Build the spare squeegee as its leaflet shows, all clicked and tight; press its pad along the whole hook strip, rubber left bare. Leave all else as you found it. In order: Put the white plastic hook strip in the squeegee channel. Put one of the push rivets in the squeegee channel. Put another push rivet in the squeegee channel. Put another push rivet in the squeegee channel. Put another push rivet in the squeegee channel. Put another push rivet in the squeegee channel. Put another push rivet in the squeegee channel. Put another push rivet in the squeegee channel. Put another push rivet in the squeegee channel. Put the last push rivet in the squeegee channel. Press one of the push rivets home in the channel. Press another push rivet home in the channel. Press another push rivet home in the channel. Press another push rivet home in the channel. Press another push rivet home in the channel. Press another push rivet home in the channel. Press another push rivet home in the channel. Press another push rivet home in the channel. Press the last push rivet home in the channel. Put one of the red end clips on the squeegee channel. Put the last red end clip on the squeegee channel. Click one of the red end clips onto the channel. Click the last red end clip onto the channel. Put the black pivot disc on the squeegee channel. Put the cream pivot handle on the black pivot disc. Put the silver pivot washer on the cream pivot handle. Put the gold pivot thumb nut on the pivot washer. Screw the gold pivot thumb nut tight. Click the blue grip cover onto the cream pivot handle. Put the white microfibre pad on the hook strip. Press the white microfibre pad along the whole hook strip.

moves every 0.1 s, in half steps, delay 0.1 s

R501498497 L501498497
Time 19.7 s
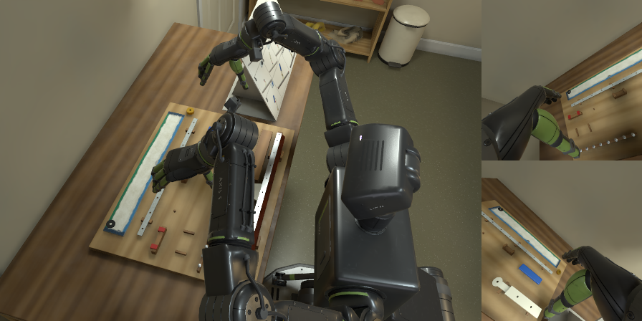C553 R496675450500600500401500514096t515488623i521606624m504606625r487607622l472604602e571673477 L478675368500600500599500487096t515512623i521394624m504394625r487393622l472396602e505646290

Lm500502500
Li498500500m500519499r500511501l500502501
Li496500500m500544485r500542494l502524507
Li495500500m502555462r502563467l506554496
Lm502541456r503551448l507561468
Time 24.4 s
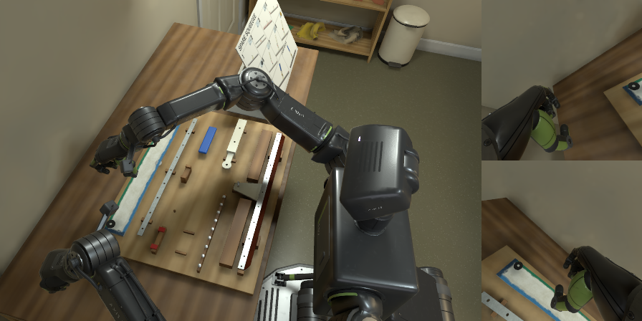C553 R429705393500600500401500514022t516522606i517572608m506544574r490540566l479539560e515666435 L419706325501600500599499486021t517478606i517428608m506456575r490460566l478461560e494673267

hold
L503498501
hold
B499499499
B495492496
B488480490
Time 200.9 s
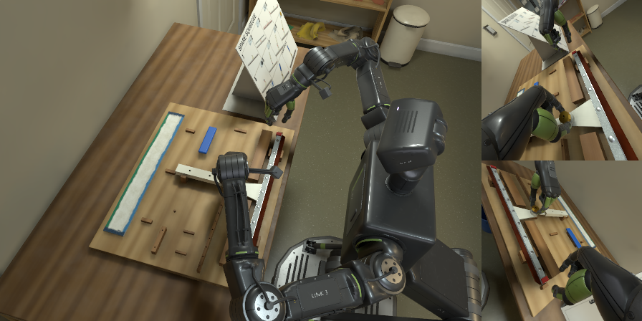C553 R538716454501600499405500470018t515524624i516570625m506543574r490540566l479539560e612694512 L507721400500600499477499403010t517470624i515436625m507455563r490458557l478458551e514692308

L502498499500600500500
L504498498500582500500
L504498498500558500500
L504498498500530500500
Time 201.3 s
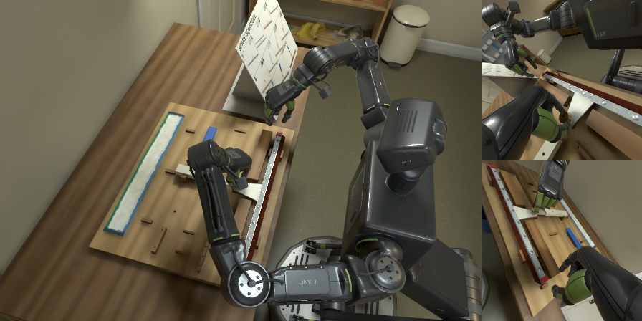C553 R538716455501600499405500470018t515524624i516570625m506543574r490540566l479539560e612694512 L507721400500600500425500433010t517470624i515436625m507455563r490458556l478458551e510698321

hold
hold
Lt498488497r500499500
R501498497 L501498497501498502500t499494499i501506499
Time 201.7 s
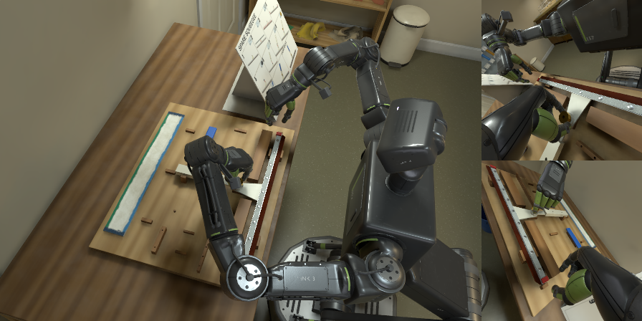C553 R538716454501600499405500470018t515524624i516570625m506543574r490540566l479539560e612694512 L508721400500600500423500437010t516470624i515436625m507455563r490458556l478458551e510698323

L501498497501492502500t501500500i500499500r500501500
L501498497500476500500t501502500i500498500r500501500e505490476
L499498498500456500500t500503500i500497500
L498498496500428500500
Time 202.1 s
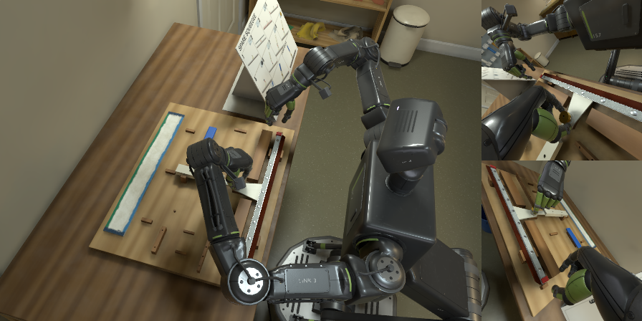C553 R538716455501600499405500470018t515524624i516570625m506543574r490540566l479539560e612694512 L507721400500600500435500424014t516473624i515433625m507455563r490458556l478458551e511697318

L499498494500406500500
L502498495502396499500t500501500m500501503r500501502l500501502e530462425
L503498497503396501500i500499500m500501506r500501504l501502503e537438442
L501498497503400501500l501502505
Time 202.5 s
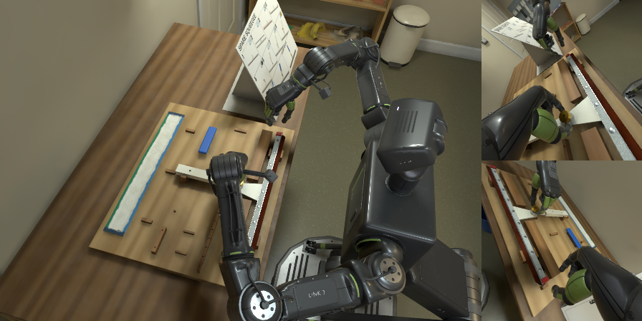C553 R538716454501600499405500470018t515524624i516570625m506543574r490540566l479539560e612694512 L507722400500600499493499400015t516474624i515432625m507456564r490459558l478459552e515692306

L501498497502404499500m500500506
L502498499502404499500t499501500m500500502r500500504l500501504e528432509
L502498499500402500500m499500502l500500503
L504498498500400500500m499500502r500499503
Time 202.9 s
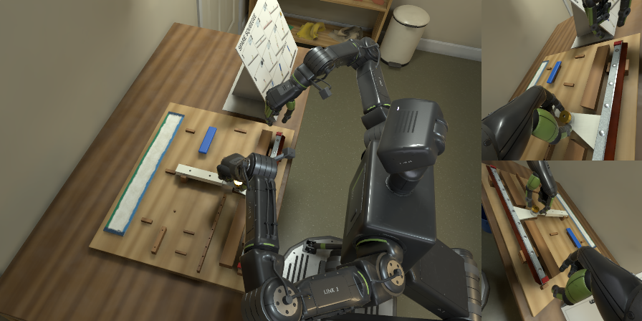C553 R538716454501600499405500470018t515524624i516570625m506543574r490540566l479539560e612694512 L507722400500600500561500421016t516475624i515431625m507456570r490460562l479461557e521678303

L502498499500396500500r500500502l500500502e524430573
L502498499500392500500m500500502r500500502
L502496499500390500500m500500502
L501498497500390500500m500500502e525458605
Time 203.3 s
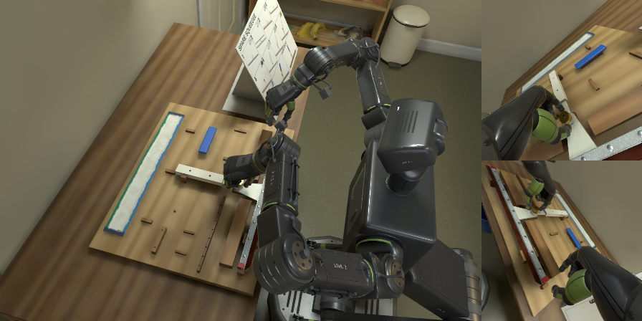C553 R538716454501600499405500470018t515524624i516570625m506543574r490540566l479539560e611694512 L507721399500600500599500486016t515475624i515431625m506457572r490459565l478461560e526664317

L501498497499390498500e530464607
L502498499499390498500e531476604
L502498499499390498500
L502500499499402498500
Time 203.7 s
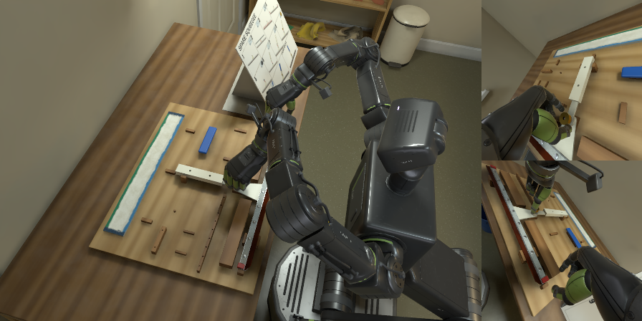C553 R538716454501600499405500470018t515524624i516570625m506543574r490540566l479539560e611694512 L507721399500600500578500563017t515475624i515431625m506457574r490459566l478461560e532656338

L502500499499424498500
L502500499499450498500e505506535
L501498497500478500500
hold
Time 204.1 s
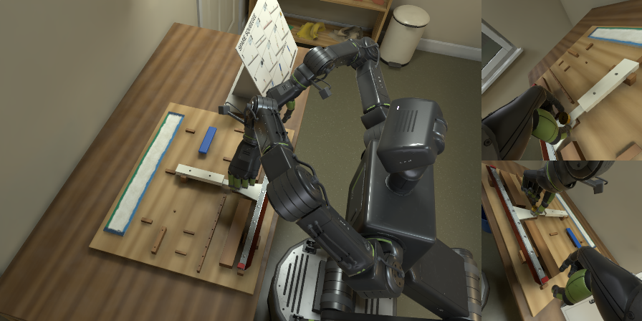C553 R538716454501600499405500470018t515524624i516570625m506543574r490540566l479539560e611694512 L507721400500600500538500592017t515475624i515431625m506457574r490459566l478461560e533659351

L501498497502500499500
hold
Lt500495500i500505500
hold
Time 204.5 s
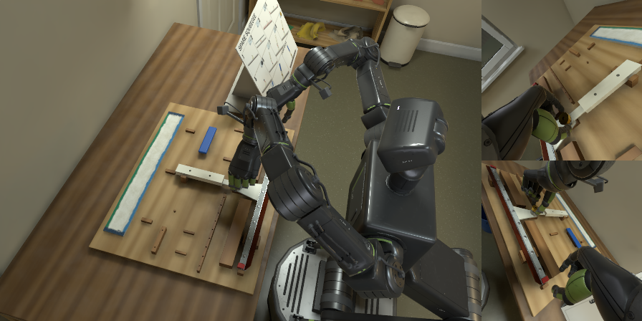C553 R538716454501600499405500470018t515524624i516570625m506543574r490540566l479539560e611694512 L507721400500600500538499593015t515475624i515432625m506457574r490459566l478461560e534658351

Lt500495500i500505500
Lt500501500i500505500
Lt500499500i500501500
Lt500494498i500505498m500500499l501500499
Lt501487497i501510497m500500497r500500497l501500497
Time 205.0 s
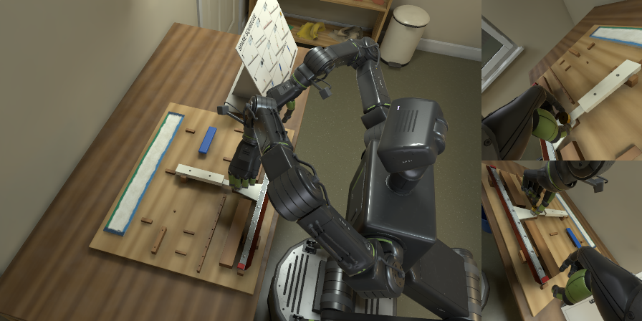C553 R538716454501600499405500470018t515524624i516570625m506543574r490540566l479539560e611694512 L507721400501600500538499592011t515473625i516436626m506457574r490459566l478461560e534658351

Lt501484496i502513496
L501498497500510500500i502513496m500500497r500500497l501500497
L501498497498532501500i502514496m500500497r500500497l501499497
L498498496499558503500m500500497
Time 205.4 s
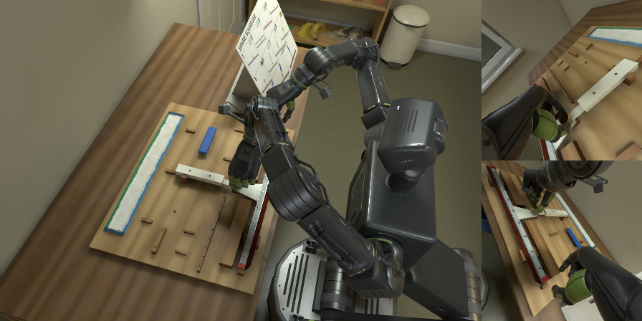C553 R538716455501600499405500470018t515524624i516570625m506543574r490540566l479539560e611694512 L507721400501600500543500590009t515471624i515437625m506456571r490459562l479461556e534658350

L498498496501584502500m500500497r500500497l500500498
L499498498500600500500m500500497r500499497l500500498e492492423
L499498498500608500500
L500498500500608500500i502513496m500500497r500499497l500499498
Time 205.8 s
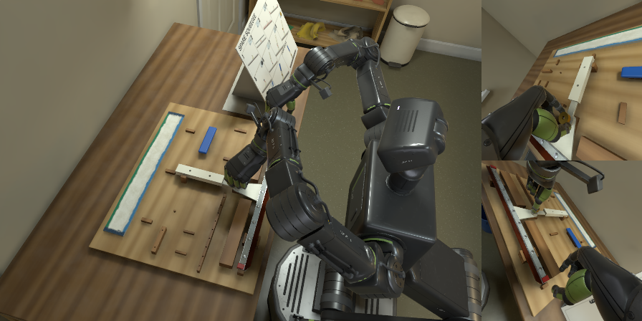C553 R538716454501600499405500470018t515524624i516570625m506543574r490540566l479539560e611694512 L507721400500600500589500546009t515471624i515437625m506456567r490459559l479460553e532656339

L500500500500608500500e477530399
L500500500502608499500
L502500499502608499500m500499498r499499499l500499499e474556402
L502500499502606499500
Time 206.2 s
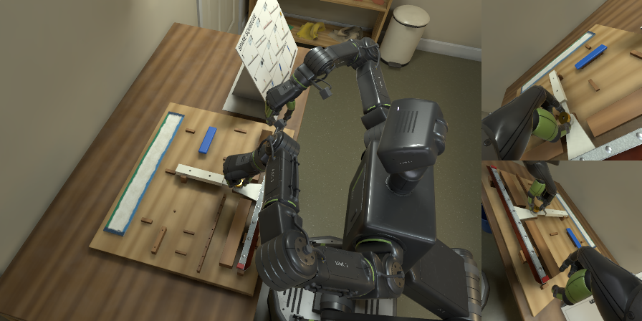C553 R538716454501600499405500470018t515524624i516570625m506543574r490540566l479539560e611694512 L507721400501600499595499467009t515471624i515437625m506456564r490458557l479459552e527663318

L502500499500602500500
L500500500502600499500
L500498500502598499500e465586476
L500498500500596500500e455604503
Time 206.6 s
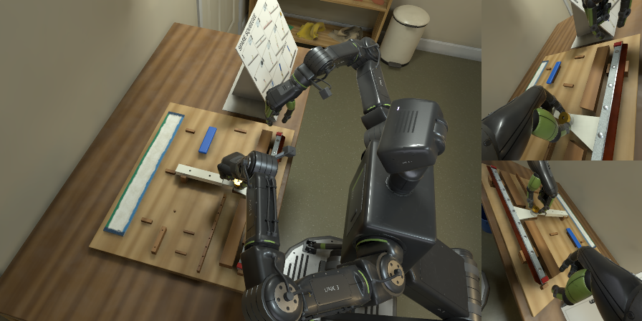C553 R538716454501600499405500470018t515524624i516570625m506543574r490540566l479539560e612694512 L507721400501600499546499411010t515471624i515437625m506455563r490458556l478459551e522677304

L499500498500598500500e456600529
L501500497500604500500
L503498497500608500500
L504498498500608500500
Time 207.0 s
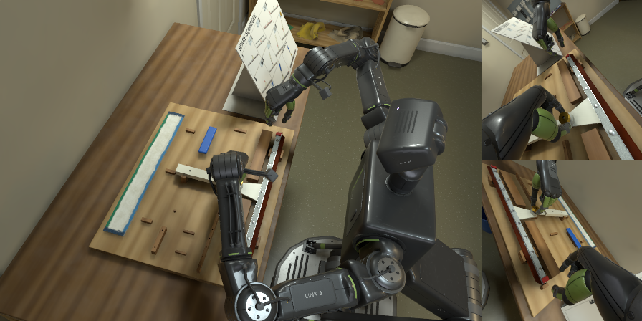C553 R538716454501600499405500470018t515524624i516570625m506543574r490540566l479539560e612694512 L507721400500600499474499404010t516471624i515437625m506455563r490458556l478459551e513696308

L504498498500590500500
L504498498500566500500e492498556
L504498498500538500500
Lt499486496
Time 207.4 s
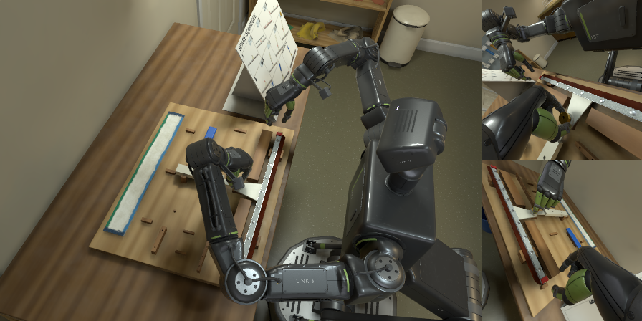C553 R538716455501600499405500470018t515524624i516570625m506543574r490540566l479539560e611694512 L508721400501600500424500435010t516471624i515437625m506455563r490458556l478459551e510701322

hold
L501498497
Lt500488497i502511497
L502498499500498500500t501496499i501504499
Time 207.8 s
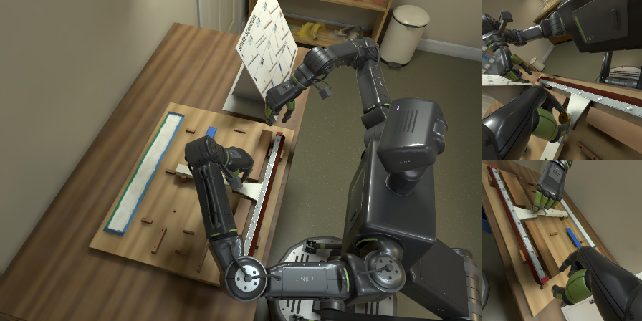C553 R538716454501600499405500470018t515524624i516570625m506543574r490540566l479539560e612694512 L508721400501600499423500437009t514471624i515437625m506455563r490458556l478459551e509700323

L501498497500492500500t500501500i500499500
L501498497500478500500t500503500i499497500e505492476
L501498497501460502500t500505500i499495500
L500498496501432502500i500496500
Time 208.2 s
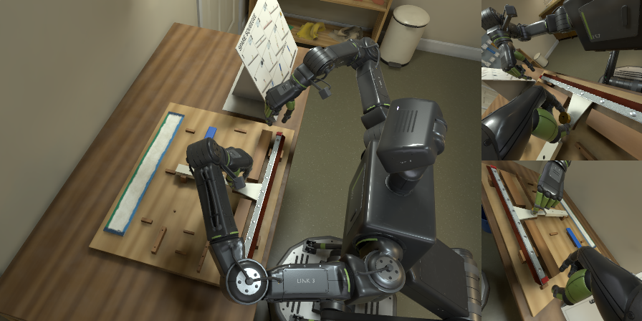C553 R538716455501600499405500470018t515524624i516570625m506543574r490540566l479539560e611694512 L508721400500600499434500425014t514474624i515434626m506455563r490458556l478459551e510699319

L498498496500408500500t500502500m500501503r500501502l500501501
L501498497502398499500m500500506r500501504l501503503e525468428
L502498499503398501500m500500506r501503505l501502505
L502496499503400501500m500500503r500501506
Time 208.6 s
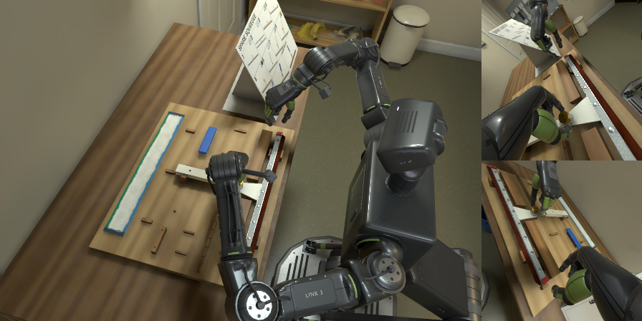C553 R538716454501600499405500470018t515524624i516570625m506543574r490540566l479539560e611694512 L508722400500600499490499400018t514476624i515431626m506456567r490459559l478461553e513695308

L502498499502402499500m500500502e526442484
L502498499502400499500m500500502r500499503l500500502
L502498499500398500500m500500502r500500502
L500498500500396500500m500500502r500500502l500500502
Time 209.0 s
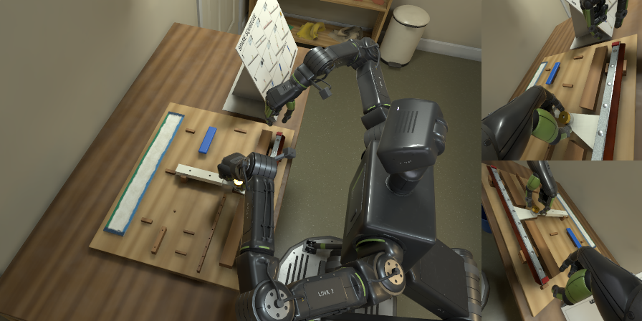C553 R538716454501600499405500470018t515524624i516570625m506543574r490540566l479539560e611694512 L508722400500600500560500420018t514476624i515431626m506456570r490460564l479461557e519683303

L500498500500394500500m500500502e516432570
L499498498500392500500m500500502l500500502
L501496497500392500500m500500502
L501498497499392498500m500500502e521458600
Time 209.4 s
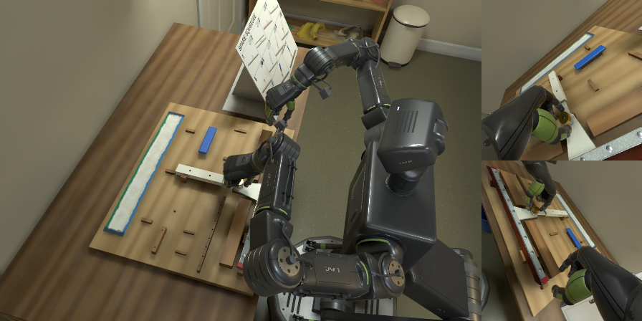C553 R538716454501600499405500470018t515524624i516570625m506543574r490540566l479539560e611694512 L507721400500600501600500495017t514476624i515431626m506456573r490460566l478461559e523668322

L501498497499392498500
L501498497499392498500e531468598
L503500497498392496500e546462593
L503498497499404498500e540472581
